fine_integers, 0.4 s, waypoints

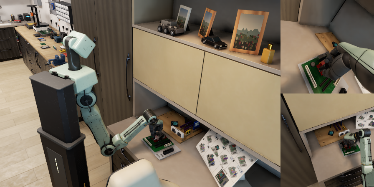R 488 -221 87, 0 0 -100, 100 7 0, 14, tips 16 33 148, 25 77 150, 8 54 84, -13 51 75. Base. Camera -702 -895 1148, 73 49 -47, 56 -83 1
48798,-22127,8738,-21386,-22977,25,1378,1562,3252,14836,2476,7665,14992,837,5415,8406,-1331,5076,7530,0,0,0

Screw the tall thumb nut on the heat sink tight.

48811,-22127,8748,-21389,-22975,31,0,774,4761,14757,3357,6297,14801,839,5414,8239,-1330,5075,7540,0,1,-2
